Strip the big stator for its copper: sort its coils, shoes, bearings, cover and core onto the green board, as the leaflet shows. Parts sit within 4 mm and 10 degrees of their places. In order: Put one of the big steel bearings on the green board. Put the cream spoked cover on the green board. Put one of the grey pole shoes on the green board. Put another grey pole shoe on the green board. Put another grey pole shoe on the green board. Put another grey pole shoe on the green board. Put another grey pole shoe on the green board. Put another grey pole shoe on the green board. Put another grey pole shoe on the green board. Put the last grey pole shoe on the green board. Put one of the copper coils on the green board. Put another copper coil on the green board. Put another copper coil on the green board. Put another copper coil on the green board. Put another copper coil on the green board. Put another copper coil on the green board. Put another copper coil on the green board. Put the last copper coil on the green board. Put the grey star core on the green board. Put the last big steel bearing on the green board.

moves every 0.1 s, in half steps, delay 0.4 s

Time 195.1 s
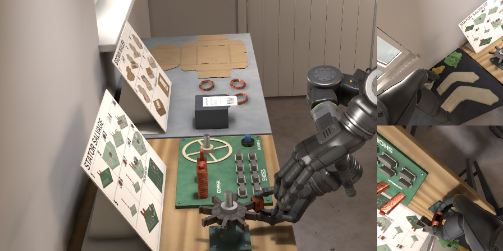C527 R532714562400500502500600500030t515525624i523570625m506569625r490541557l479541552e583669631 L546644466501600500600499502096t515512623i521394624m504394625r487393622l472396602e613642421

R467472564546474472500
R454468571555470466500
R450466572557466464500e532434525
R450466572557466464500
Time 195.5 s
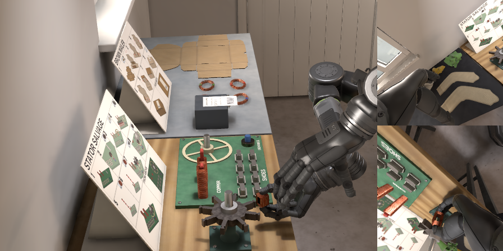C527 R535713566400503498503600506030t515525624i523570625m506570625r490542556l478542551e586667636 L546644466501600500600499502096t515512623i521394624m504394625r487393622l472396602e613642421

R450464572557466466500
R448466570559466465500
R448468568559466465500
R446466568559466465500
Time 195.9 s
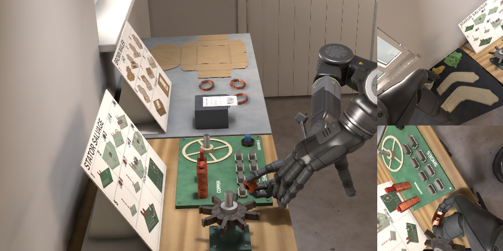C527 R527709578405526484518590540030t515525624i523570625m506570625r490543556l478542551e592656643 L546644466501600500600499502096t515512623i521394624m504394625r487393622l472396602e613642421

R448468568559466465500
R449468566559466465500
R449472566559466467500
R448480568555468468500
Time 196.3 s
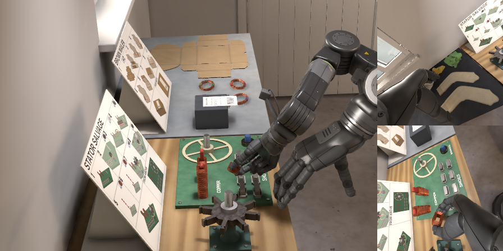C527 R518704592418554479523563574030t515525624i523570625m506570625r490543556l478542551e594648642 L546644466501600500600499502096t515512623i521394624m504394625r487393622l472396602e613642421

R448492568546474474500
R453500560534480481500
R464504547519490489500
R479502530508496497500
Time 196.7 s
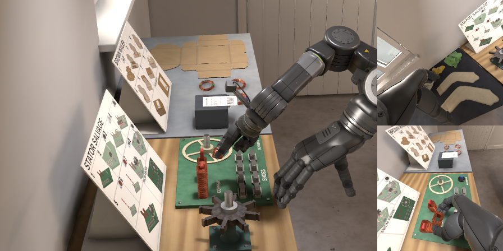C527 R508700605438578489514525596030t515525624i523570625m506570625r490543556l478542551e592643636 L546644466501600500600499502096t515512623i521394624m504394625r487393622l472396602e613642421

R493500515
hold
hold
hold
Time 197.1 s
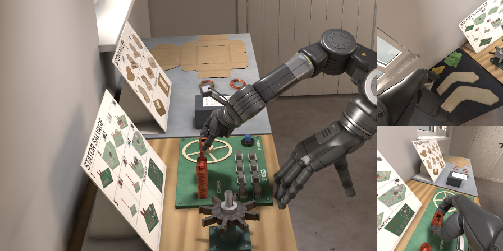C527 R499700617451587500502501600030t515525624i523570625m506570625r490543556l478542551e589644631 L546644466501600500600499502096t515512623i521394624m504394625r487393622l472396602e613642421

hold
hold
R502502498500498498500
R502508496
R500512496502500498500
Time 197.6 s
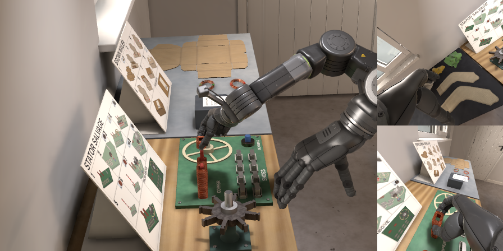C527 R498700619451587501502500600030t515525624i523570625m506570625r490543556l478542551e589645631 L546644466501600500600499502096t515512623i521394624m504394625r487393622l472396602e614642421

R502516498
R502518500e494506494
R502522502e496506496
R502528500
R502532500t501514497i500494499m500494498
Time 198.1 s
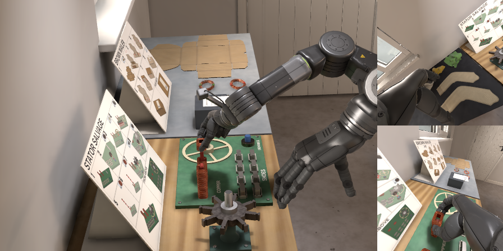C527 R498701618452588501501500600030t515525624i523570625m506570625r490543556l478542551e588645631 L546644466501600500600499502096t515512623i521394624m504394625r487393622l472396602e614642421

R502528500t500505499i500498499m500498499
R502516500t500499500i500501500m500501500
Rt500499500m500501500
Rt500498500i500502500m500502500
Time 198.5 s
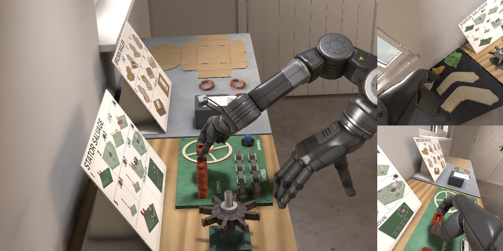C527 R498705618452588502502499600030t515525624i523570625m506570625r490543556l478542551e587647630 L546644466501600500600499502096t515512623i521394624m504394625r487393622l472396602e614642421

R502498502t500498500i500502500m500502500
Rt500494500i500505500m500504500r500499501l500499501
Rr500499502l500500503
Ri500502500r500498506l500499504
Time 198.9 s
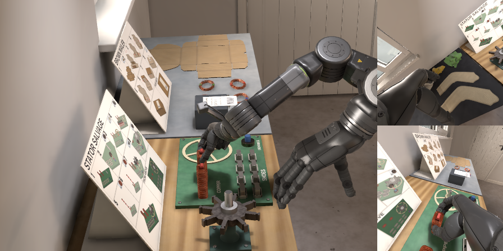C527 R498710618452588502502499600033t515524624i524572625m506571625r490543556l478542551e586649630 L546644466501600500600499502096t515512623i521394624m504394625r487393622l472396602e614642421

R506494500r500499504l501497504
R514488499r500499507l501498505
R526476500r500499505
R540464499r500499503
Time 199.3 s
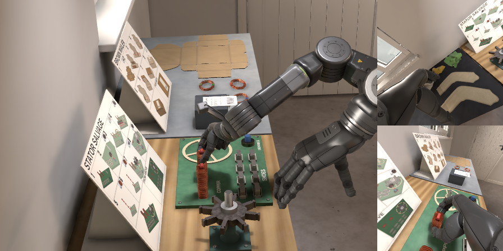C527 R498710618452588502502499600042t515519624i524576625m506575625r490542557l478541552e586649630 L546644466501600500600499502096t515512623i521394624m504394625r487393622l472396602e614642421

R539462493500496498500t500494500i500506500m500506500r500500502l500500502
R528474482502492496500t500489500i500511500m500512500r500500501
R515482459507486493500t500484500i500516500m500516500
R511480433511476489500t500482500i500515500m500518500
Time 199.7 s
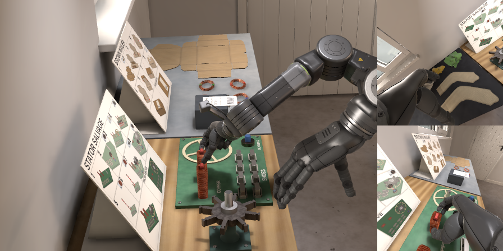C527 R500709618452588502502499600044t515517624i524576625m506576625r490541564l479539558e588647632 L546644466501600500600499502096t515512623i521394624m504394625r487393622l472396602e614642421

R515474411515468485500t500482499i500517500m500518500
R518470399517464483500t500486498i500513499m500514500
R521470393520462482500t500492499
R521468391520460482500i500502499e489470439
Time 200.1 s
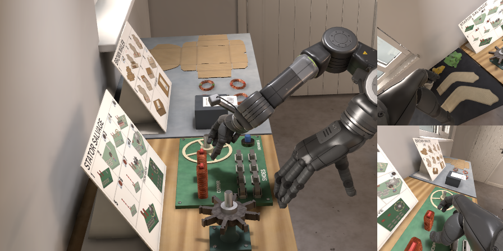C527 R506704615454589501497497600064t515508624i524587625m506587625r490540566l478539560e590643633 L546644466501600500600499502096t515512623i521394624m504394625r487393622l472396602e614642421

R521470393520460482500e489472435
R519470391517460483500e493472435
R517474391517460483500
R513480393517460483500
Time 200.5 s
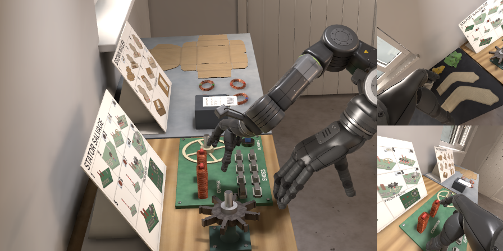C527 R509699596463593502474488596096t515489623i524603625m506606625r490540566l478539560e588639625 L546644466501600500600499502096t515512623i521394624m504394625r487393622l472396602e614642421

R506488394518462481500
R500498398517464483500
R497502413513470487500
R497504440509478491500
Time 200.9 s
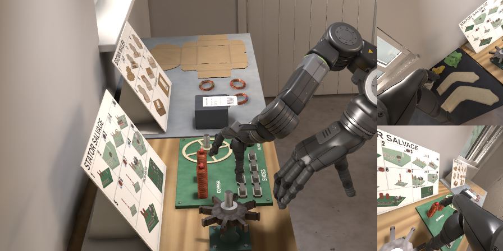C527 R513694575473596506448481583096t515488623i524602626m506606625r490540566l478539560e586633612 L546644466501600500600499502096t515512623i521394624m504394625r487393622l472396602e614642421

R499500468504486494500
R501498488
hold
R502498502
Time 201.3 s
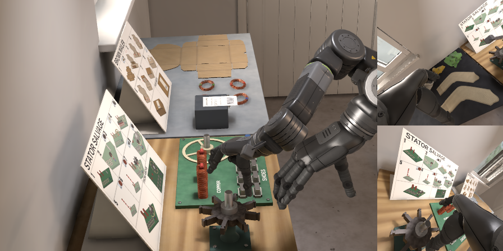C527 R513693556482598512428479566096t515488623i524602626m506606625r490540566l478539560e584634598 L546644466501600500600499502096t515512623i521394624m504394625r487393622l472396602e613642421

hold
hold
hold
hold
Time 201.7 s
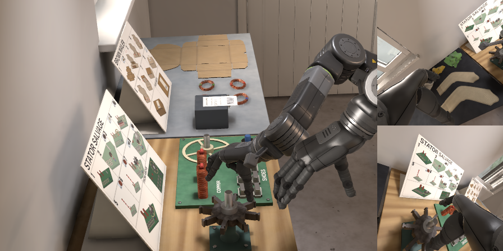C527 R513693551484598513423480561096t515488623i524602626m506606625r490540566l478539560e583635595 L546644466501600500600499502096t515512623i521394624m504394625r487393622l472396602e613642421

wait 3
R502504502
R502514502
R502536502
R502556502
R502570502e478546502
R502570502e479552506
R502560502e482546501
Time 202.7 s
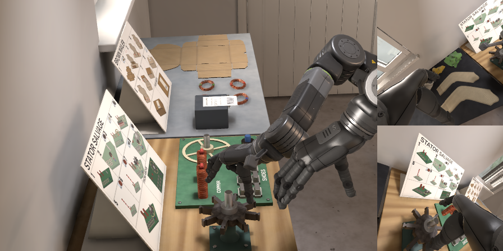C527 R513695551484598513423480561096t515488623i524602626m506606625r490540566l478539560e583635595 L546644466501600500600499502096t515512623i521394624m504394625r487393622l472396602e613642421

R502542502t500507502i500500499m500497500
R504526502t500513502i500494500m500491500
R504518502t500515501i500492499m500488500
R502508500t500511500m500488500
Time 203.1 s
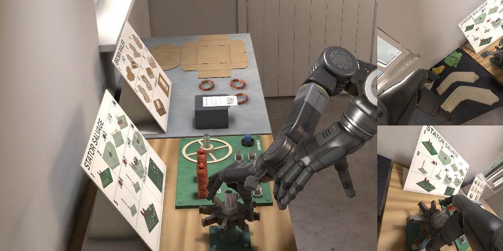C527 R513707551484598513423480561096t515488623i524602626m506606625r490540566l478539560e580643595 L546644466501600500600499502096t515512623i521394624m504394625r487393622l472396602e613643421

Rt500497499i501505499m500488500
Rt500495500m499488500
Rt500513501i501490501m499495500r500500499l501500499
Rt501528500i500481502m499490500r500500497l501500497
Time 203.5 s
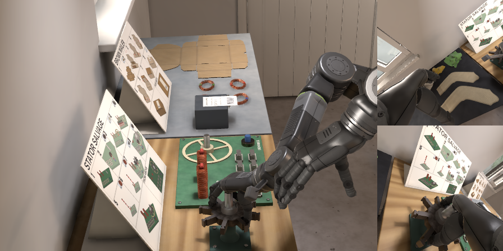C527 R513714552484598513423479561083t515499625i523596625m507598625r490540566l478539560e579646595 L546644466501600500600499502096t515512623i521394624m504394625r487393622l472396602e614642421

Rt502538497i499477501m499484499
Ri500482501m499482499r500500497l501500497
R502498502m499481498r500500497l501500497
Rt501532497
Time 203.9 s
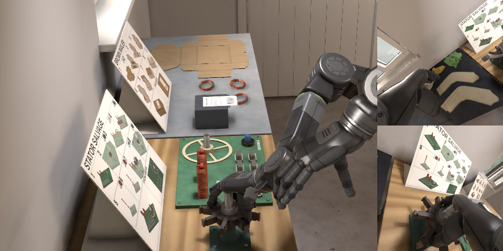C527 R513714552484598513423479561081t515500625i523596625m507594625r490540566l479539559e578647595 L546644466501600500600499502096t515512623i521394624m504394625r487393622l472396602e614642421

Rr500500497l500500498
Rr500500497l500500498
R502494502
R502488502r500501498l500501498
R502478502
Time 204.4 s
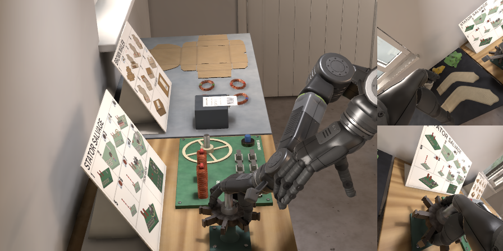C527 R513714551484598513423479561077t515503625i523595625m507595625r490540561l479539555e578647595 L546644466501600500600499502096t515512623i521394624m504394625r487393622l472396602e614642421

R502464500
R502446500r499501499l500501499
R504434500
R504426500
R504426500r500501499l500501499
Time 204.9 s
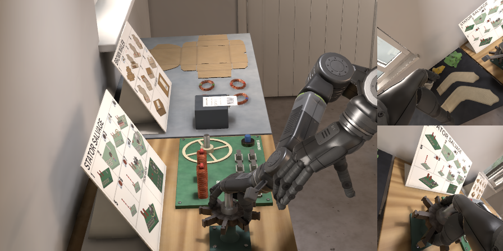C527 R513714551484598513423480561077t515503625i523595625m507594625r491541558l479540552e578646595 L545644466501600500600499502096t515512623i521394624m504394625r487393622l472396602e614642421

R504430500
R504438502
R504450502
R504460504
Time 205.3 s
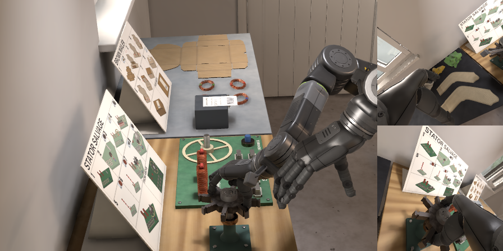C527 R513703551484598513423480561077t515502625i523594626m508594625r490541557l478541551e580642596 L546644466501600500600499502096t515512623i521394624m504394625r487393622l472396602e614642421

R503474518500498500500
R499478542
R494482570500496502500
R493490592500494502500
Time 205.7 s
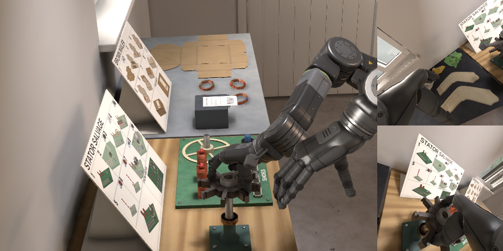C527 R513693551484598513423480561077t515502625i523594626m508594625r490542556l478542551e582637597 L546644466501600500600499502096t515512623i521394624m504394625r487393622l472396602e614642421

R494498604500492500500
R493500608500492500500
R493498608500494500500
R494498606500494500500i501484500m498482498r500501499
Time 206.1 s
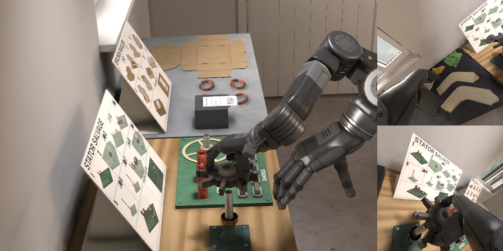C527 R512691560483598512422479559077t515502625i523594626m508594625r490542556l478542551e584635603 L545644466501600500600499502096t515512623i521394624m504394625r487393622l472396602e614642421

R493498608500494500500
R493500608500492500500
R493498608500492500500e534516571
R493500608500494500500e537518567
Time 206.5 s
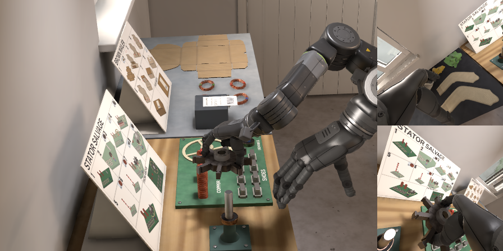C527 R510693580483598511419480556077t515502625i523594626m508594625r490542556l478542551e587636620 L546644466501600500600499502096t515512623i521394624m504394625r487393622l472396602e614642421

R494498606500494502500e537514559
R491498608500494502500
R491496608502492502500
R493498608502494500500
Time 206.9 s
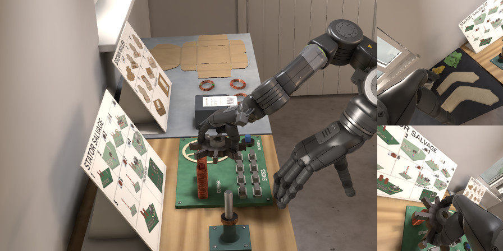C527 R508694601483598511417480551077t515502625i523593625m508594625r490543555l478542550e594639636 L546644466501600500600499502096t515512623i521394624m504394625r487393622l472396602e614642421

R494500604500494500500
R494502604500494502500
R492510598500492502500
R492522594500492502500
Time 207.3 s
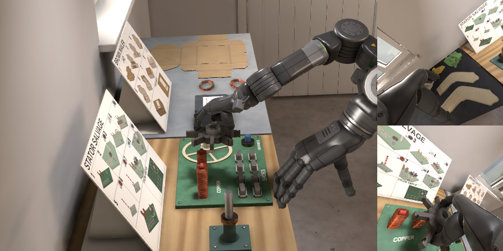C527 R506696622482598510414479547077t515502625i523593625m508594625r490543555l478542550e601642647 L546644466501600500600499502096t515512623i521394624m504394625r487393622l472396602e614642421

R493536588500492500500e512542525
R493544582502494500500t502534497m497482498
R495540568502496500500
R498526548500496502500
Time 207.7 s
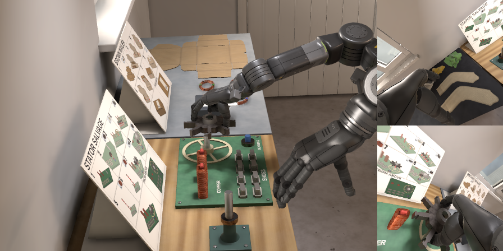C527 R504699642482598509412480544077t515502625i523593625m508594625r490543555l478542550e608648656 L546644466501600500600499502096t515512623i521394624m504394625r487393622l472396602e614642421

R500510526
hold
hold
hold
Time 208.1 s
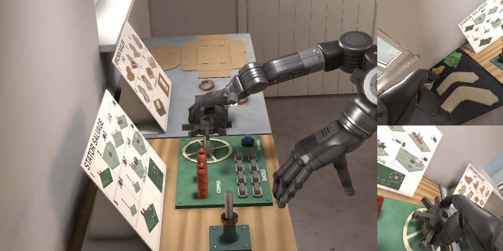C527 R502709657482598509411480540077t515502625i523593625m507594625r490543555l478542550e610656660 L545644467501600499600499502096t515512623i521394624m504394625r487393622l472396602e613643421

hold
R504490498
hold
R504488496
